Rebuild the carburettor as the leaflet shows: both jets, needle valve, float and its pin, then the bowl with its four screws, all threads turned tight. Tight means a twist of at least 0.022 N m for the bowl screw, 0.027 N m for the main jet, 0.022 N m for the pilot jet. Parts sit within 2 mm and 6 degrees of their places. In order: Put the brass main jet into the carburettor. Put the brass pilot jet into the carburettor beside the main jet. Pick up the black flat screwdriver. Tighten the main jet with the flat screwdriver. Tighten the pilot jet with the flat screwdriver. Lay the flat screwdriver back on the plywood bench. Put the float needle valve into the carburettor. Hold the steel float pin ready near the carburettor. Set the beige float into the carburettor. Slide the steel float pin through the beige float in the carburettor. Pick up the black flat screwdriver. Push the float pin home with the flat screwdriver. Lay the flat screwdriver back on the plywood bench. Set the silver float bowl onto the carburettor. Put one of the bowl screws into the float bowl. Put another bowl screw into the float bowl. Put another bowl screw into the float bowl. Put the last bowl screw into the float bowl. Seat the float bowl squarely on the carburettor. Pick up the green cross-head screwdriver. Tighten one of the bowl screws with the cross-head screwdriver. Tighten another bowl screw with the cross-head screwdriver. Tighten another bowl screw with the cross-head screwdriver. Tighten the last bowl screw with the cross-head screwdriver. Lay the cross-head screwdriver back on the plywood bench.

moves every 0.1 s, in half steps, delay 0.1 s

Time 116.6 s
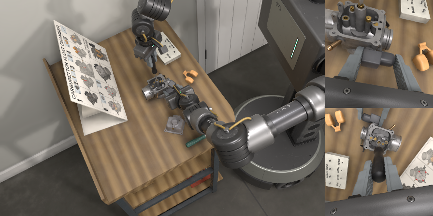C560 R460749441500600500447500415019e495657491 L473791436462557573589500546051e522715339

R500502500498544500500
R498502502498588500500
R498502502500614500500
R500502500500618500500
R500502500500618502500
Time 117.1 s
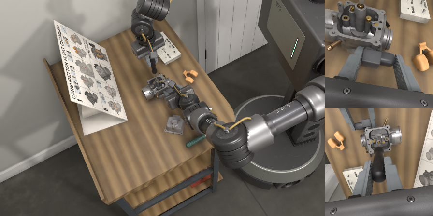C560 R460749441500600500406500465019e492661493 L473791436462557573589500546051e522715339

R500502500500618502500
R500502500500618500500
R500502500500616500500e491516506
R500502500500616500500e498504502
R500502500500616500500e500500500
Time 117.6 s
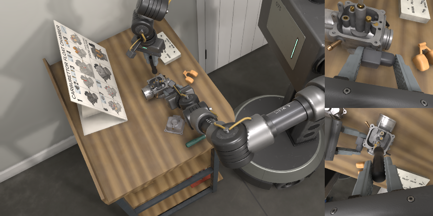C560 R460749441500600500419500559019e489665495 L473791436462557573589500546051e522715339

R500502500500618500500e500500500
R500502500500614500500e498502500
R500502500500614500500e500500498
R500502498500616500500e500500498
R498502498500616500500e501500496
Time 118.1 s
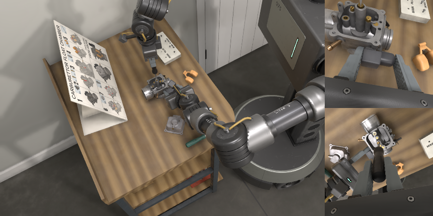C560 R460749441500600499504501600019e489665495 L473791436462557573589500546051e522715339

R498502498500610500500
R498502500500574500500
hold
hold
hold
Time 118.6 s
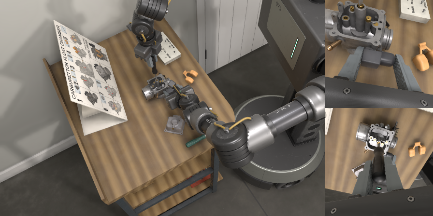C560 R460749441500600500553500585019e489666495 L473791436462557573589500546051e522715339

R500496500
R500492500
R498490500
R498494500500494500500
R500496500500456500500
R502496500500414500500
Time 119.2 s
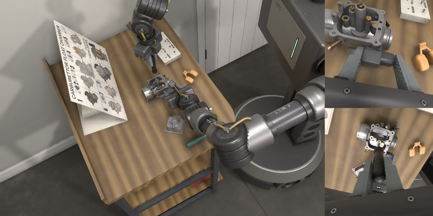C560 R460748441500600500551500586019e489665495 L473791436462557573589500546051e522715339

R502496500500388500500
R500496502500386500500
R500496502500384500500
R498494502500382502500
R500494500500384502500
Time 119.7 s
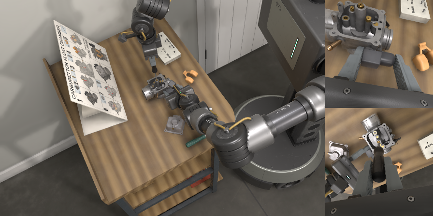C560 R460747441500600500461500592019e492660494 L473791436462557573589500546051e522715339

R500494500500386500500
R498496500500382500500e511484494
R498496502500382500500e505492497
R498496502500384500500e502496500
R500494502500384500500e500500500
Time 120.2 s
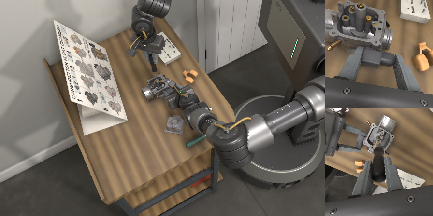C560 R460746441500600500402500518019e494657492 L473791436462557573589500546051e522715339

R498494500500384500500
R498496500500384500500e502496498
R498496498500382500500e500498498
R500496500500390500500
R500496500500428500500
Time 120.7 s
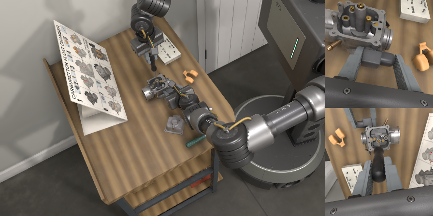C560 R460745441500600500424500435019e495656492 L473791436462557573589500546051e522715339

R500498500500468500500
hold
hold
hold
R500512500502502500500
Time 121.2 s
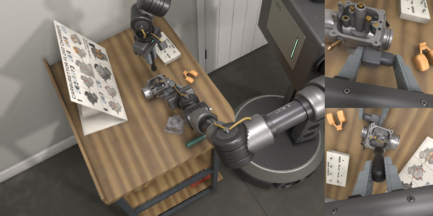C560 R459744441500600500448500415019e496655492 L473791436462557573589500546051e522715339

R498522498502504500500
R498522498
hold
R500502500
R500502500
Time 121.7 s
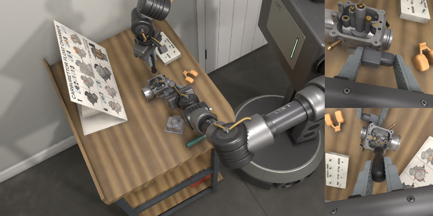C560 R459748441500600500446500416019e495657491 L473791436462557573589500546051e522715339

hold
R500504500
R500506500
R500508500
hold
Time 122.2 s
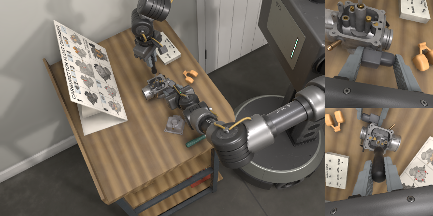C560 R459749441500600500446500416019e494657491 L473791436462557573589500546051e522715339

hold
R500500500
R500496500
hold
R500498500
R500504500
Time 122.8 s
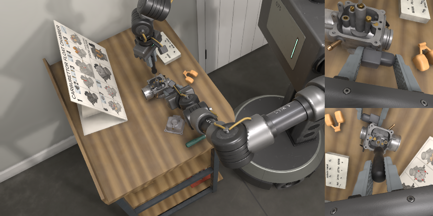C560 R459748441500600500447500416019e494657491 L473791436462557573589500546051e522715339

R500508500
hold
hold
R500500502
R500496502
hold
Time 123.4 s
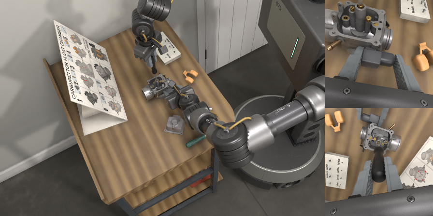C560 R459749441500600500447500416019e494657491 L473791436462557573589500546051e522715339

R500498500
R500504498
R500508498
hold
hold
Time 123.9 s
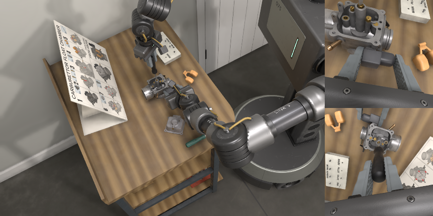C560 R460749441500600500446500416019e494658491 L473791436462557573589500546051e522715339

R500502502500544500500
R500502502500588500500
R500502502500616500500
R500502502500616500500
R500502500498616500500
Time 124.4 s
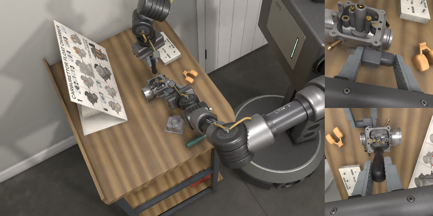C560 R460749441500600501414500448019e492660492 L473791436462557573589500546051e522715339

R500502500500616502500
R500502500500616502500
R500502500500616500500e496508501
R500502500498618500500e500502502
R500502498500616500500e502496498
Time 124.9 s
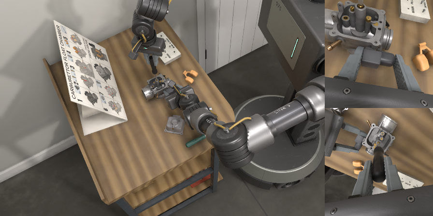C560 R460749441500600500409500542019e489665494 L473791436462557573589500546051e522715339

R500502498500618500500e498502498
R500502498500618500500e500500498
R500502498500616500500e498504500
R500502498500616500500e500500500
R498502498500616500500e498504498
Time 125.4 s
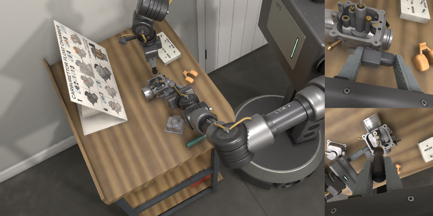C560 R460749441500600500485500599019e489665494 L473791436462557573589500546051e522715339

R498502498500610500500e502498500
R498502500500574500500
R500502500
hold
hold
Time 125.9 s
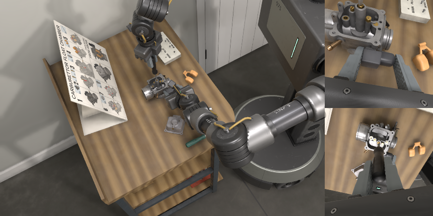C560 R460749441500600500554500584019e489665494 L473791436462557573589500546051e522715339

R498496500500500500500
R498490500
hold
R500494500500492500500
R502498500500456500500
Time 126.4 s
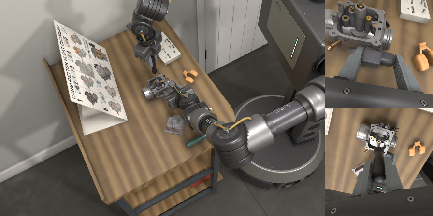C560 R460748441500600500554500584019e490664493 L473791436462557573589500546051e522715339

R502496502500416500500
R500494502500390500500
R500494502500384500500
R500496500500382500500
R500496500500384500500
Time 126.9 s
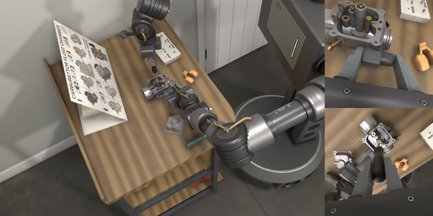C560 R460747441500600501491499600019e492661493 L473791436462557573589500546051e522715339

R498494502500384500500
R498494502500382500500e509488497
R498496502500384498500e504496501
R498496500500384498500e502498500
R498494500500384500500e502498500
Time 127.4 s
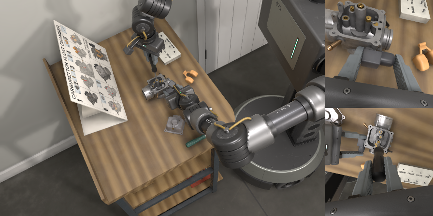C560 R460746441500600500408500539019e494657492 L473791436462557573589500546051e522715339

R500494500500382500500
R500496500500384500500e502498500
R498496500500382498500e500498498
R498496500500382498500
R498496500500388500500
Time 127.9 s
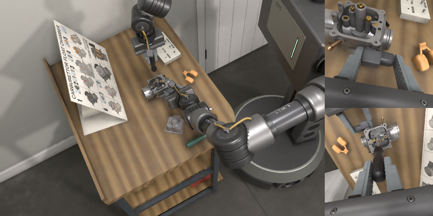C560 R460745441500600500417500444019e495656491 L473791436462557573589500546051e522715339

R500496500500428500500
R500498500500468500500
hold
hold
R500500500500500500500
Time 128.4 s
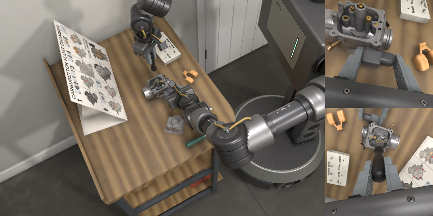C560 R459745441500600500448500415019e497654490 L473791436462557573589500546051e522715339

R500506500500502500500
R500518500500506500500
R500522500
R500514500500504500500
R500504500
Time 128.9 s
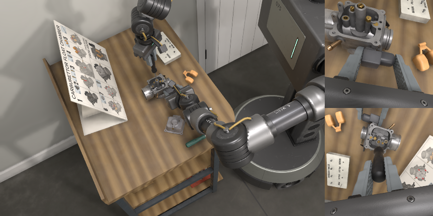C560 R459748441500600500445500416019e496655490 L473791436462557573589500546051e522715339

R500502500
R500504500
hold
R500504500
R500506500
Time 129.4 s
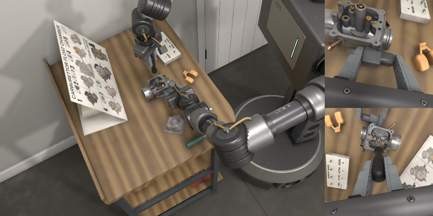C560 R459748441500600500445500417019e495656490 L473791436462557573589500546051e522715339

R500508500
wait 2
R500500500
R502496500
hold
R500498500
